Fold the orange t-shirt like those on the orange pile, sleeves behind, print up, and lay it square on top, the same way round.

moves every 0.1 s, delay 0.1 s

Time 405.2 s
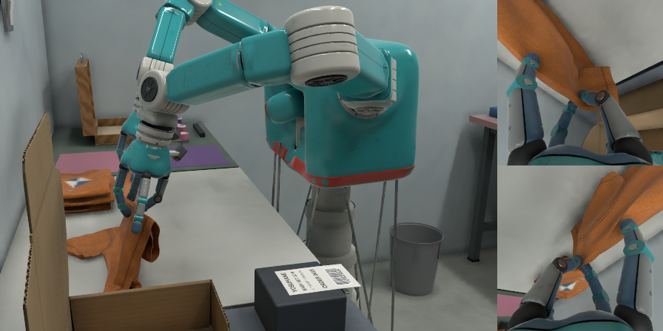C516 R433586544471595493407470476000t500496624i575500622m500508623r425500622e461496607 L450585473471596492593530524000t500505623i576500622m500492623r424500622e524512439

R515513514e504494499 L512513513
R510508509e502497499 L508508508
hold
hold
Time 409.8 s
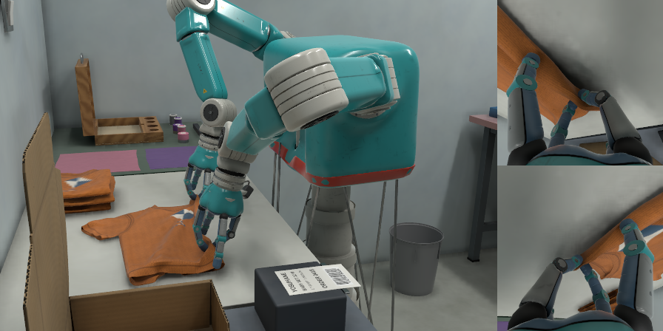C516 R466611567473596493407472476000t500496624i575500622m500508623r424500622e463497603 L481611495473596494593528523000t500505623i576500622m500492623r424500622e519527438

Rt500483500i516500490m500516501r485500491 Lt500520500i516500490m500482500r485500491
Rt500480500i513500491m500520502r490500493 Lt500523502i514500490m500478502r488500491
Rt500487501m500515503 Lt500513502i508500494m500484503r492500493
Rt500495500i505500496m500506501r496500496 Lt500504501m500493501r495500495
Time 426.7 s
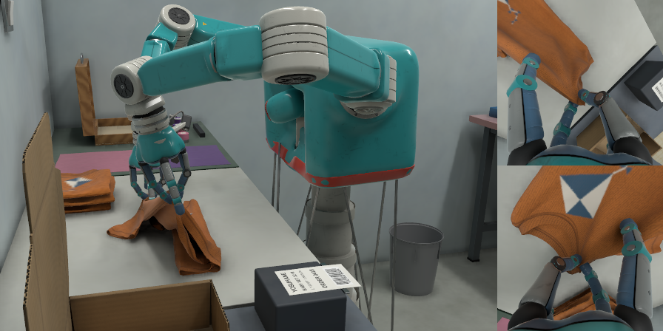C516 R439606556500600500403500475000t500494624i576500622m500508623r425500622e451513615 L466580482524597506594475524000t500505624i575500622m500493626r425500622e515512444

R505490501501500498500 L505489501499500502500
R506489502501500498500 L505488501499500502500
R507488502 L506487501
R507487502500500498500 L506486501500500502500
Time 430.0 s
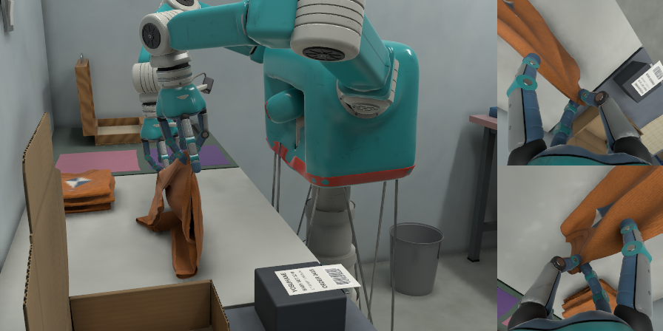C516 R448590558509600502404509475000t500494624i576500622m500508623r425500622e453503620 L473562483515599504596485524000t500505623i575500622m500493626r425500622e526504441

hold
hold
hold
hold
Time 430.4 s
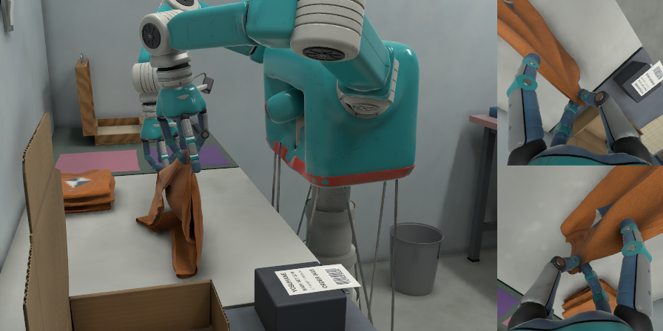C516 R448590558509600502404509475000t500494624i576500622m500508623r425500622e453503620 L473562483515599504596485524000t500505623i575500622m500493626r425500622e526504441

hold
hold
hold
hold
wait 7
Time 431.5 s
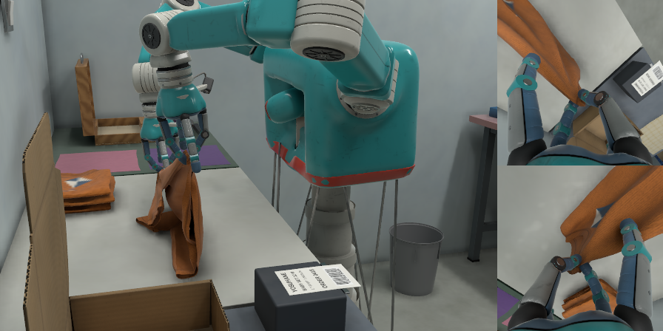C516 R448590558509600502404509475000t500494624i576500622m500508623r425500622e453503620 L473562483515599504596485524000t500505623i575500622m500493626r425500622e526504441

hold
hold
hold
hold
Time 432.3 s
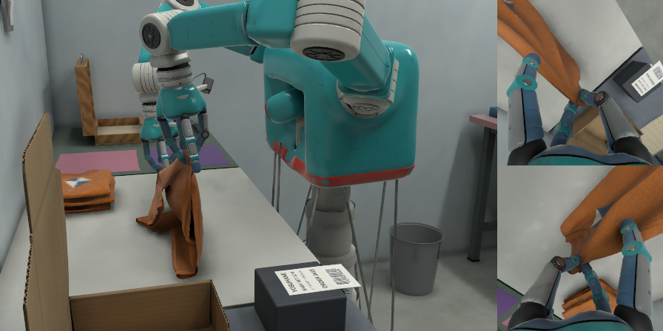C516 R448590558509600502404509475000t500494624i576500622m500508623r425500622e453503620 L473562483515599504596485524000t500505623i575500622m500493626r425500622e526504441

hold
hold
hold
hold
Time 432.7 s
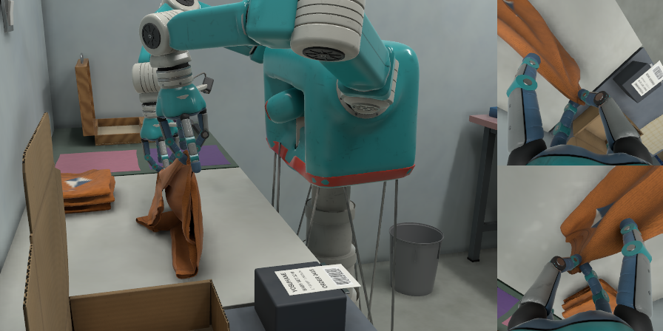C516 R448590558509600502404509475000t500494624i576500622m500508623r425500622e453503620 L473562483515599504596485524000t500505623i575500622m500492626r425500622e526504441

hold
hold
hold
hold
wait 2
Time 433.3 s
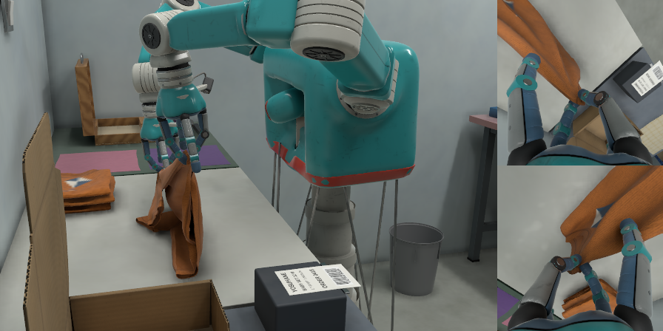C516 R448590558509600502404509475000t500494624i576500622m500508623r425500622e453503620 L473562483515599504596485524000t500505623i575500622m500492626r425500622e526504441

hold
hold
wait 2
R502495500501500499500 L501498500500499500500
R503492500 L501497499500498500500
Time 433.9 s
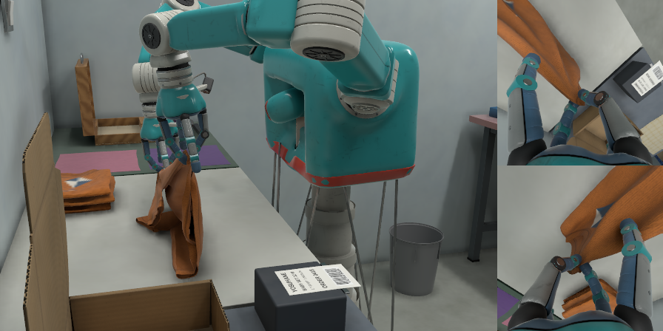C516 R448590558509600502404509475000t500494624i576500622m500508623r425500622e453503620 L473562483515599504596485524000t500505623i575500622m500493626r425500622e526504441

R504490501 L502496498499498501500
R504489501 L502495498499498501500
R505487501500500499500 L502495498500497501500
R505486501 L501495498500496501500
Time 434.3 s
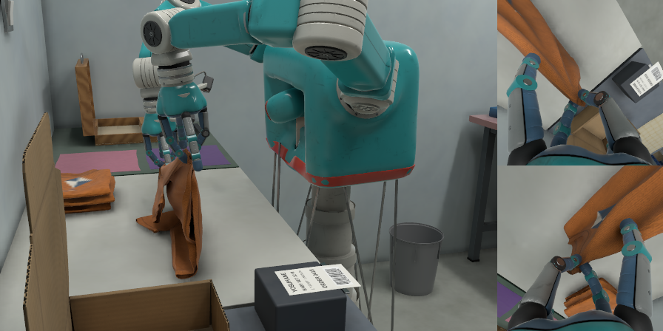C516 R449587558510599503404511475000t500494624i576500622m500508623r425500622e453501621 L474561482514599503595486527000t500505623i575500622m500492626r425500622e527503441

R505486501500500499500 L502494498499496501500
R505485501 L502494498499497501500
R505485501501500499500 L502494498499497501500
R505486500501500498500e504492501 L502495497499497501500
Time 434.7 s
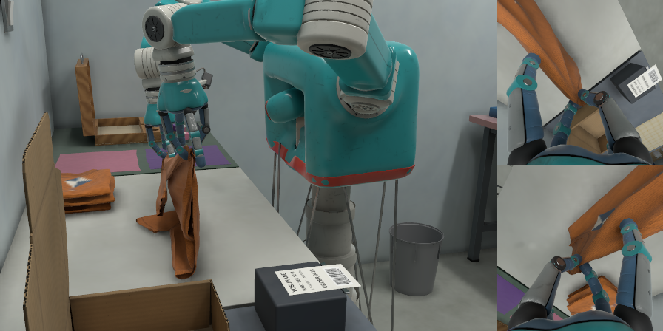C516 R451581559512599503404512475000t500494624i576500622m500508623r425500622e454498623 L474560481512599503594487532000t500505623i575500622m500493626r425500622e528503440

R505487500 L501495497499497501500
R504488501 L501495498500497501500
R504490501 L502495499500497501500
R503492501500500499500 L502496499499498501500
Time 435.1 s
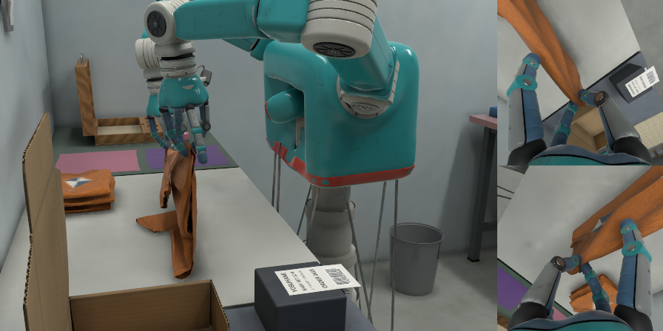C516 R453576559514599504404514475000t500494624i576500622m500508623r425500622e455495623 L474558480511599503592489537000t500505623i575500622m500492626r425500622e530502440

R502495500
Rm500464467
hold
hold
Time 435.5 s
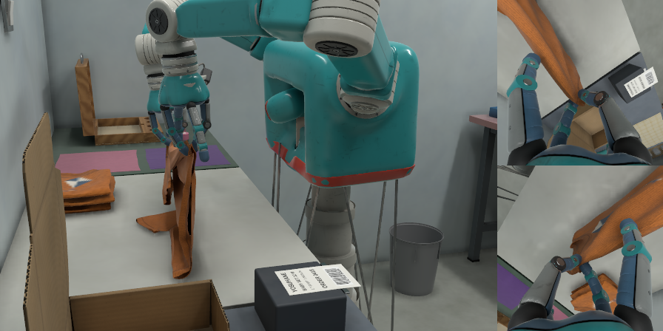C516 R453574559515599504404515475000t500494624i576500622m500508623r425500622e456495624 L474557480510599502592490538000t500505623i575500622m500492626r425500622e530502440

hold
R501498501
hold
hold
R501499500
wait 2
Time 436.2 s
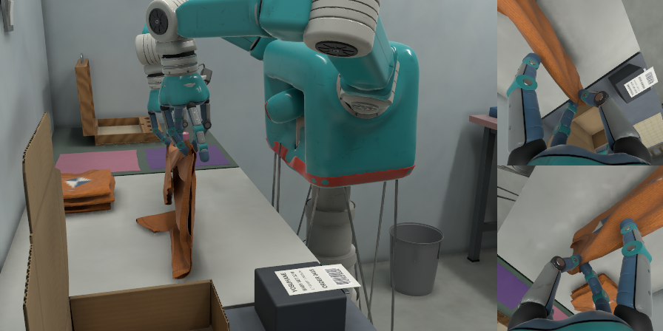C516 R454574559515599504404515475000t500494624i576500622m500508623r425500622e456495624 L474558480510599502592490538000t500505623i575500622m500492626r425500622e530502440

hold
hold
hold
hold
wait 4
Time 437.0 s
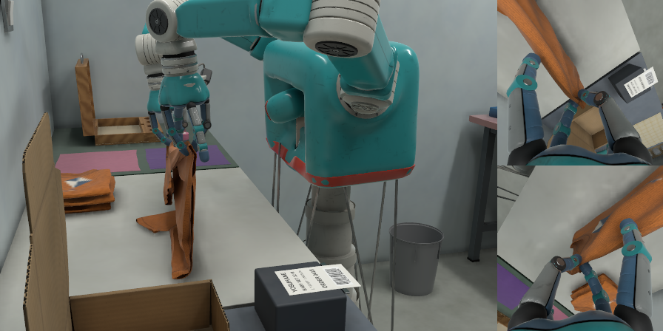C516 R454574559515599504404515475000t500494624i576500622m500508623r425500622e456495624 L474558480510599502592490538000t500505623i575500622m500492626r425500622e530502440

hold
hold
hold
hold
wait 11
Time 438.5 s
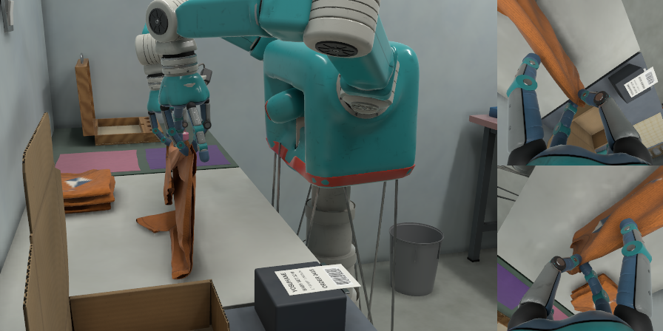C516 R454574559515599504404515475000t500494624i576500622m500508623r425500622e456495624 L474558480510599502592490538000t500505623i575500622m500492626r425500622e530502440

hold
hold
hold
hold
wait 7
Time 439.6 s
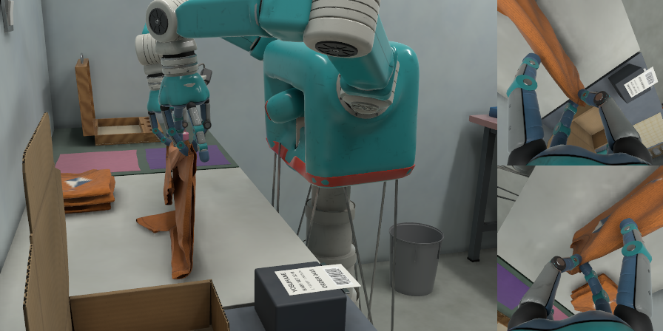C516 R454574559515599504404515475000t500494624i576500622m500508623r425500622e456495624 L474558480510599502592490538000t500505623i575500622m500492626r425500622e530502440

hold
hold
hold
hold
hold
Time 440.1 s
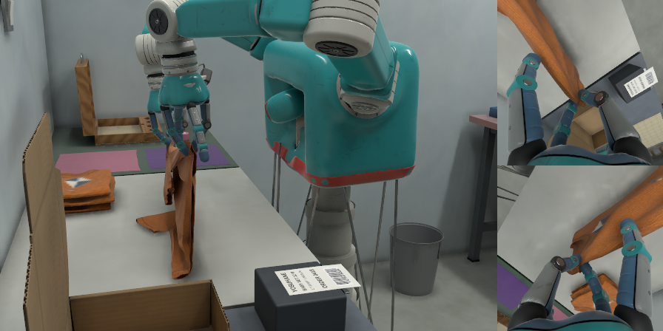C516 R454574559515599504404515475000t500494624i576500622m500508623r425500622e456495624 L474558480510599502592490538000t500505623i575500622m500492626r425500622e530502440

hold
hold
hold
hold
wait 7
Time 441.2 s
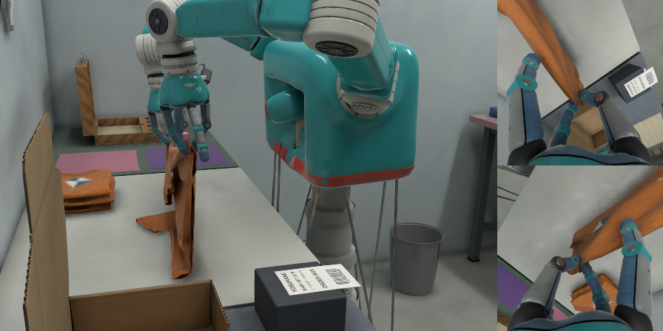C516 R454574559515599504404515475000t500494624i576500622m500508623r425500622e456495624 L474558480510599502592490538000t500505623i575500622m500492626r425500622e530502440

R506501502500500501500 L505501501500500501500
R510504503 L509504502
R512505503500500502500 L512506503500500502500
R513506503499501502500 L512506503500500503500
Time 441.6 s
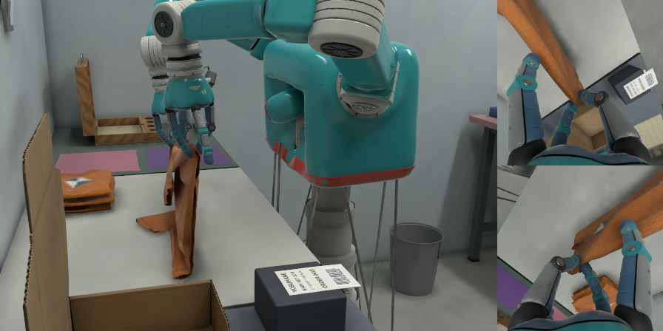C516 R456575560513599504404514475000t500494624i576500622m500508623r425500622e456494624 L477559480509600502592491538000t500505623i575500622m500492626r425500622e532502439

R513507504499500502500 L512507503499500502500
R512507504499500503500 L511508503499500502500
R511507503499500503500 L510509502499500503500
R510508503499500502500 L509509502500500503500
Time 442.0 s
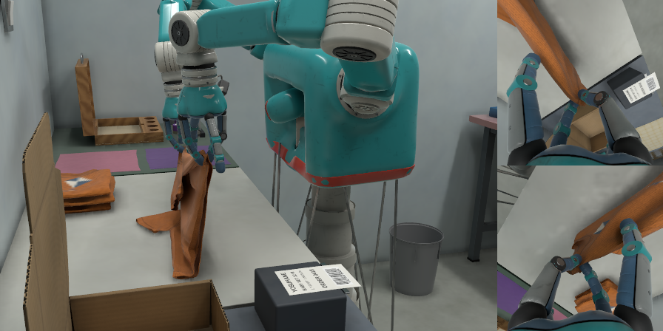C516 R461579561509600502403509476000t500494624i576500622m500508623r425500622e457493624 L481563481505600501592495538000t500505623i575500622m500492626r425500622e536503437

R508509502499500502500 L507510502499500503500
R505509502500500503500e503497494 L505511502
R502509501500500501500e502500494 L502511501500500500500
R500510500500500499500 L500512500501500498500e495501501
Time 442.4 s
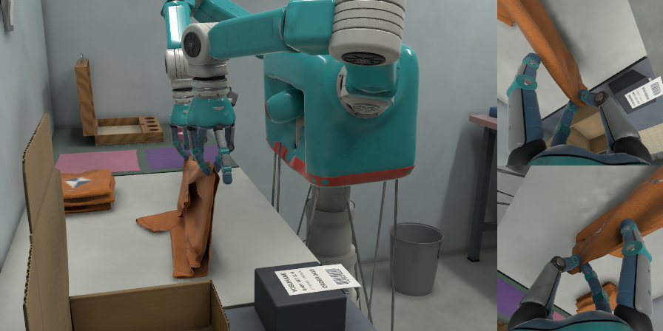C516 R464583562506600502403506476000t500494624i576500622m500508623r425500622e458492622 L483568482502600500592498538000t500505623i575500622m500492626r425500622e538505436

R496510500501500498500 L496512500501500495500
R494509499501500498500 L493512500502500494500
R494509499500500497500 L493513499502500495500
R493507498500500498500 L492511499501501496500
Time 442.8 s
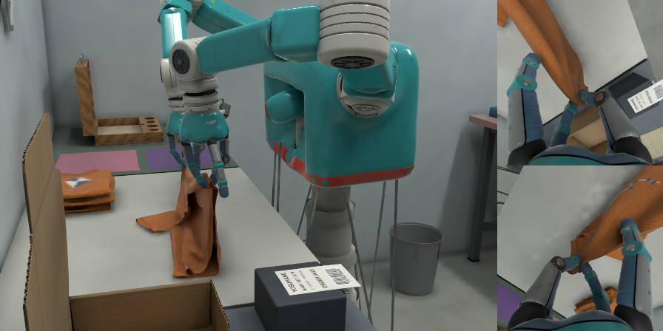C516 R462588561509600502403509476000t500494624i576500622m500508623r425500622e456495621 L481574482509600502592491538000t500505623i575500622m500492626r425500622e534506437

R492506499501500498500 L490511499501502496500
R490506498501500498500 L488511498501502496500
R489505497500500498500 L486511497501502497500
R490504498 L485510497501502497500
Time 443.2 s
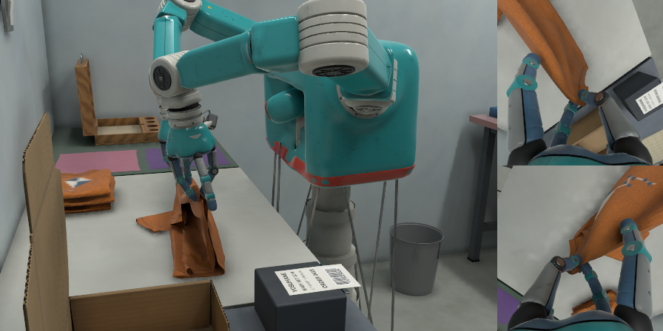C516 R457592560512599503404513476000t500494624i576500622m500508623r425500622e454500620 L476580481515599504592484536000t500505623i575500622m500492626r425500622e527509438

R490504498500500499500 L486510498501502497500
R490504498 L487510497501502498500
R492504498500500499500 L488510497
R493503498 L489509498500501500500
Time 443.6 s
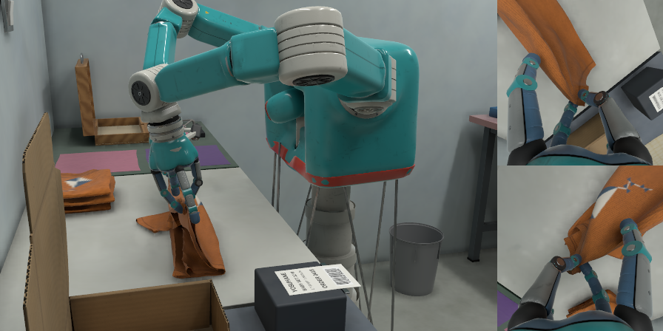C516 R453594560514599503404514476000t500494624i576500622m500508623r425500622e452505620 L471584480519598505592480533000t500505623i575500622m500492626r425500622e520512441

R493503498 L489509498500502500500
R493503499 L489509498
R494503499 L490509498500501501500
R494502499 L491508499500501501500
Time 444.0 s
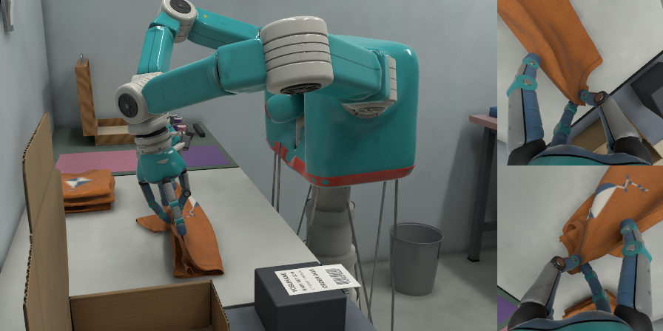C516 R449596559515599503404515476000t500494624i576500622m500508623r425500622e451508620 L465589479520598505593480531000t500505623i575500622m500492626r425500622e515515442

R495502499 L493507499
R495502499 L493507498500501500500
R496501499 L493506499500502500500
R497500500 L494504499
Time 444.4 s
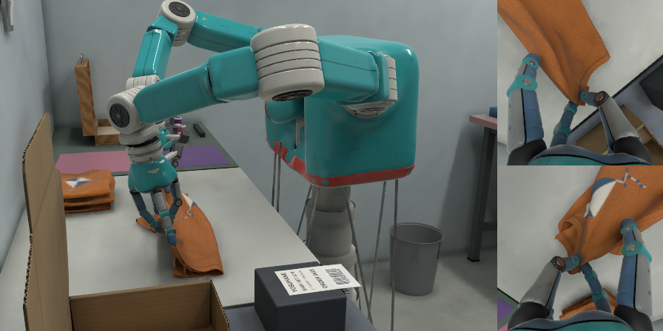C516 R447598558515599503404515476000t500494624i576500622m500508623r425500622e451510619 L461593478520598505593480529000t500505623i575500622m500492626r425500622e512518444

R499500500 L497502499
L500500500e499499501
R501499500 Le500496501
hold
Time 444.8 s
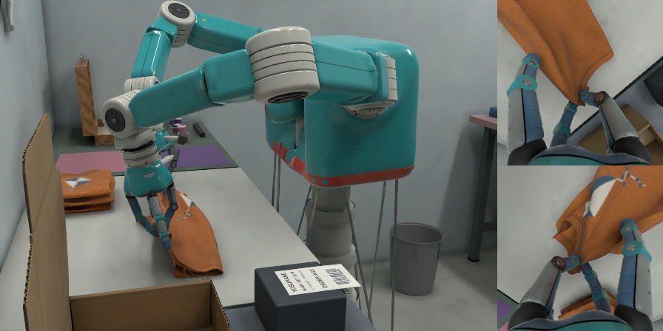C516 R446598558515599503404515476000t500494624i576500622m500508623r425500622e450511619 L460595478520598505594480529000t500505623i575500622m500492626r425500622e511519445

hold
hold
hold
hold
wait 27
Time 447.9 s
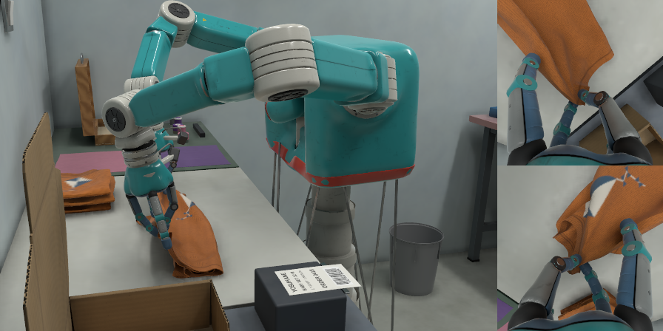C516 R446598558515599503404515476000t500494624i576500622m500508623r425500622e450511619 L460594478520598505594480529000t500504623i575500622m500492626r425500622e511518445

hold
hold
hold
hold
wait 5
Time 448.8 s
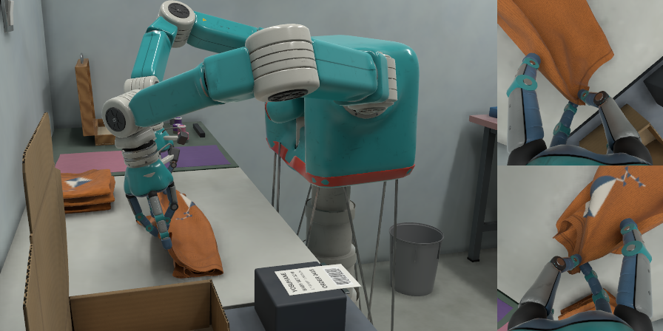C516 R446598558515599503404515476000t500494624i576500622m500508623r425500622e450511619 L460594478520598505594480529000t500504623i575500622m500492626r425500622e511518445

hold
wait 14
R499499500 L497502499
R498501499 L494506499500501501500
R497502499 L491509498500502502500
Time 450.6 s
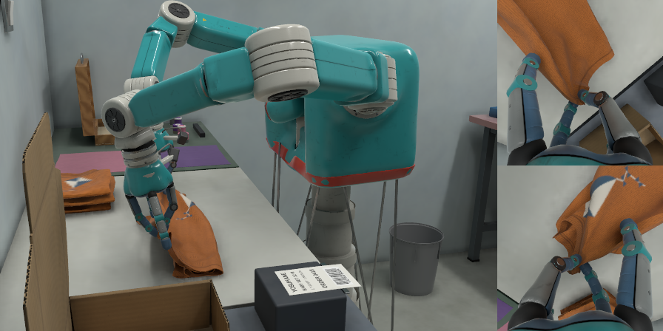C516 R446598558514599503404515476000t500494624i576500622m500508623r425500622e450511619 L459595478520598505594480529000t500504623i575500622m500492626r425500622e510519445

R496503499 L489510497
R495503499 L488512497500501502500
R494504499 L487513498500502502500
R494505499 L487514498500502502500
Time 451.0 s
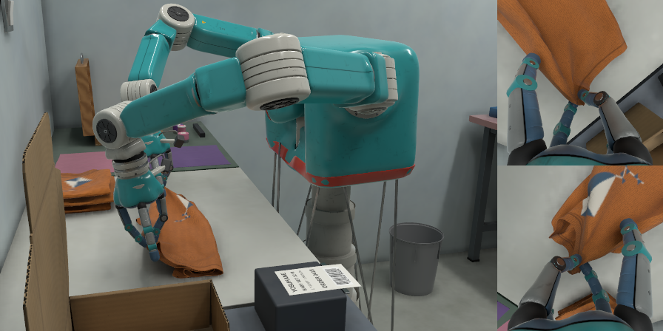C516 R444600558515599503404515476000t500494624i576500622m500508623r425500622e450513618 L454600477517598504595482527000t500504623i575500622m500492626r425500622e507522447

R494506499e500506494 L487514497499502502500
R494506498 L487513497499501503500
R494506498 L488513497499501503500
R494506499 L489512498499500503500
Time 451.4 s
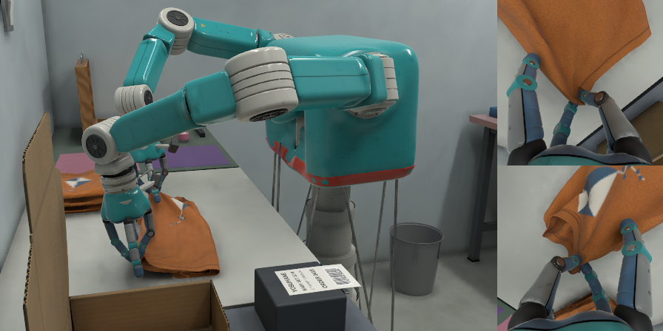C516 R441603557515599503404515476000t500494624i576500622m500508623r425500622e450516616 L448607476514599503596485524000t500504623i575500622m500492626r425500622e503527449

R495506499 L490511499499500503500
R496505499 L492509498
R497504499 L494506499500500502500
R498502499 L497502500
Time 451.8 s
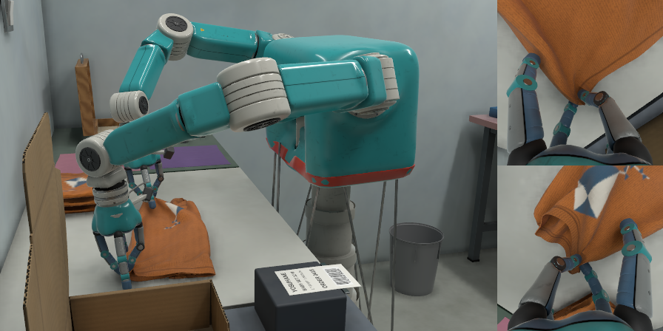C516 R438606556515599504404515476000t500494624i576500622m500508623r425500622e449519615 L443612475511599502596489524000t500504623i575500622m500492626r425500622e500531452

L500500500
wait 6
Lt500474479i502500499m500540462r498500499
Lt500491491i509500496m500522481r491500496
Lt500513499i513500493m500494495r487500493
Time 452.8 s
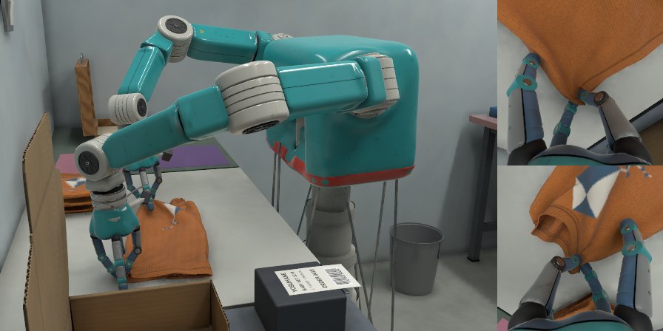C516 R437607556515599503404515476000t500494624i576500622m500508623r425500622e449520615 L442614475510599503596490524000t500504623i575500622m500492626r425500622e500532452

Lt500518500i515500491m500482497r484500490
Lt500525502i511500492m500478499r488500492
Lt500516501i509500493m500482501r490500492
Lt500507501i506500495m500492501
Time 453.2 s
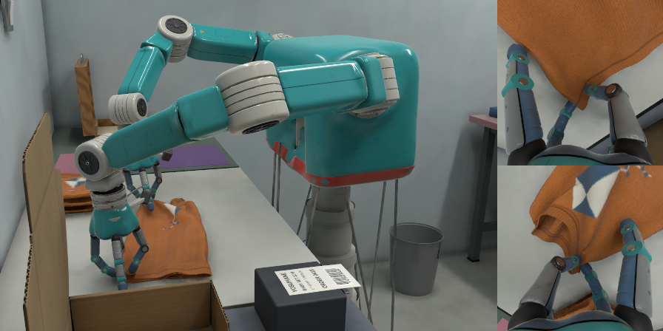C516 R437607556515599503404515476000t500494624i576500622m500508623r425500622e449520615 L442613475510599503596490524027t500521623i590500613m500481622r409500613e500532452

Lr498500498
Lt500499500r497500497
Lt500499500m500501500
hold
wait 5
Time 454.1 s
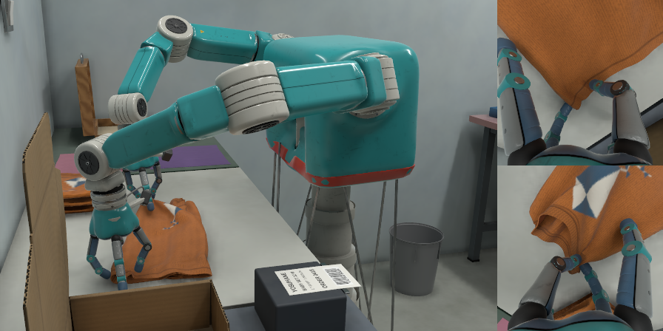C516 R437607556515599503404515476000t500494624i576500622m500508623r425500622e449520615 L442613475510599503596490524041t500527623i596500608m500473623r406500610e500532452

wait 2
L501496500
L501492500500500501500
L501488500499500503500
L501485501499500504500
L502484501499500503500
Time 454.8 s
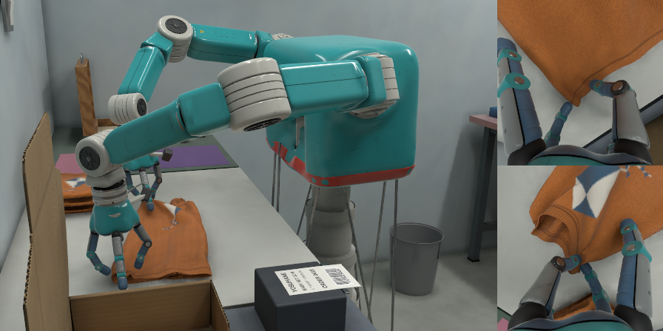C516 R437607556515599503404515476000t500494624i576500622m500508623r425500622e449520615 L442611475508600502597492524041t500527623i596500608m500473623r406500610e501530451

L504484502499500503500
L507486504499500503500
L510487505500500503500
L512489505500500502500
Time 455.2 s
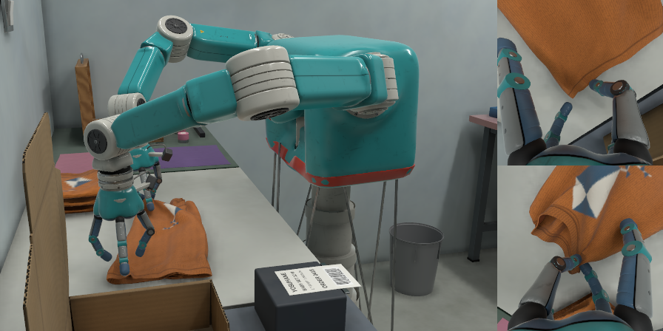C516 R437607556515599503404515476000t500494624i576500622m500508623r425500622e449520615 L443605476503600500597497524041t500527623i596500608m500473623r406500610e504525448

L512491505
L510494504500500501500
L505497503
L502498501e500495501
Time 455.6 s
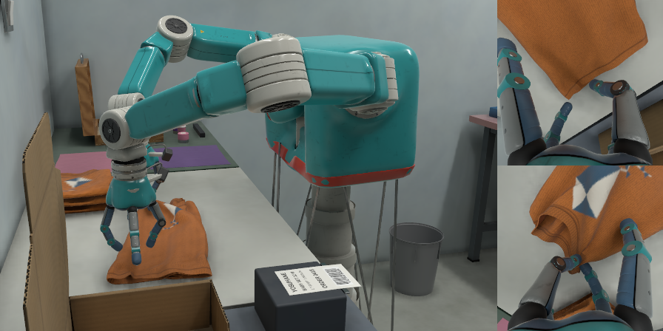C516 R437607556515599503404515476000t500494624i576500622m500508623r425500622e449520615 L448602477500600500597500524041t500527623i596500608m500473623r406500610e508522446

Le498497502
hold
L501500501t500498499m500503499r498500498
L503501502t500493498i498500501m500510497r500500499
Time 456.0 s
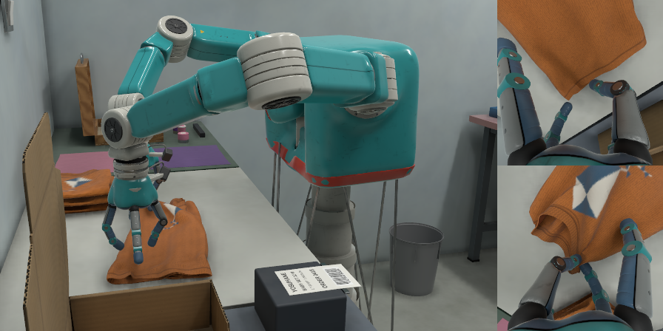C516 R437607556515599503404515476000t500494624i576500622m500508623r425500622e449520615 L448602478501600500597499524041t500527623i596500608m500473623r406500610e508521446

L505504504500500499500t500497499i499500500m500503499r498500498
L506506505500500498500t500493498i498500502m500509497r499500499
L506507505t500502501i502500499m500496502r497500497
L506509505500500498500m500496502
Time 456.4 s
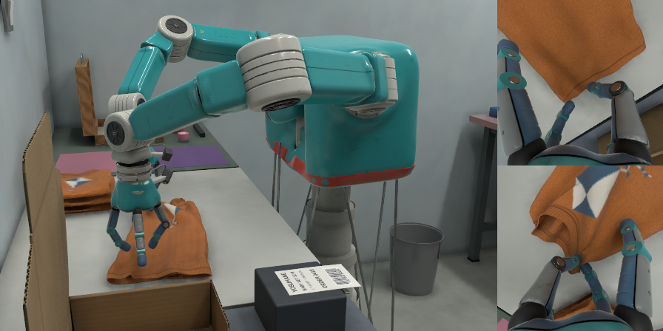C516 R437607556515599503404515476000t500494624i576500622m500508623r425500622e449520615 L450604479502600500597498524030t500522622i595500609m500479621r407500612e508522446

L505510505501500498500
L504510504501500498500
L503510502r495500495
L503511501500500499500
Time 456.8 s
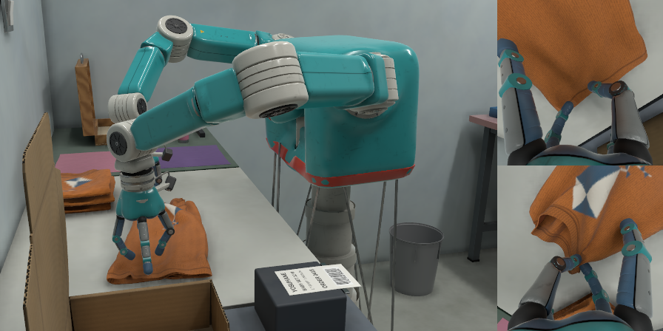C516 R437607556515599503404515476000t500494624i576500622m500508623r425500622e449520615 L452608481505600501597495524035t500524623i596500609m500476623r408500612e506525447

L502511501500500499500
L501510501500500499500r497500497
L501509501r497500497
L501507500
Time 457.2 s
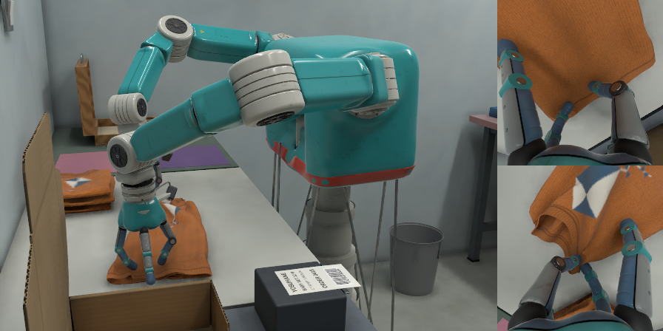C516 R437607556515599503404515476000t500494624i576500622m500508623r425500622e449520615 L452614481507600501597493524036t500524623i596500609m500476623r407500611e505528447

L501505500
hold
L501501500500500499500
hold
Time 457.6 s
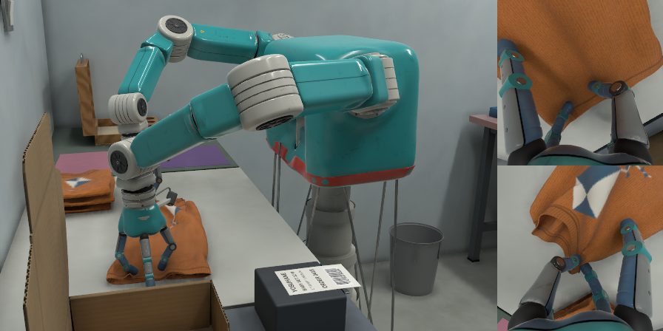C516 R437607556514599503404515476000t500494624i576500622m500508623r425500622e449520615 L452616481506600501597494524035t500524623i596500609m500476622r407500612e505529448

Lm500498501
hold
Lm500497501
Lt500496500m500503501
hold
Lt500495500
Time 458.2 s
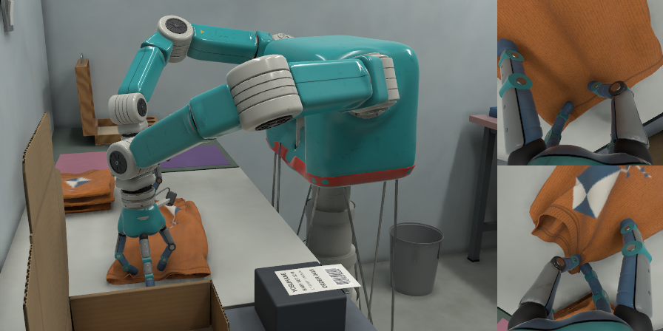C516 R437607556515599503404515476000t500494624i576500622m500508623r425500622e449520615 L452616481507600501597493524032t500523623i596500609m500478622r407500612e504529448

Lt500495500m500503501
Lt500495500m500503501
Lt500495500m500503501
Lt500495500m500503501
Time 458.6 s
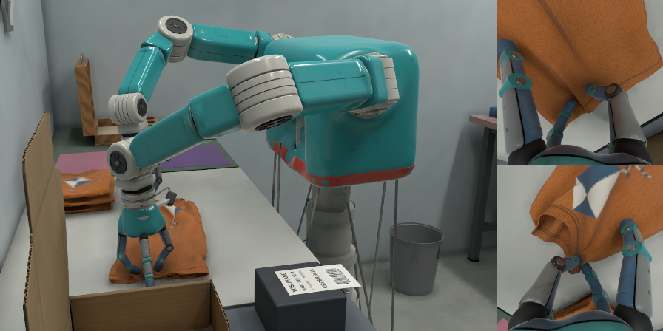C516 R437607556515599503404515476000t500494624i576500622m500508623r425500622e449520615 L452616481507600501597493524021t500517623i596500609m500483622r407500612e504529448

Lt500495500m500503501
L502500501t500495500m500503501
Lt500495500m500503501
Lt500495500m500503501
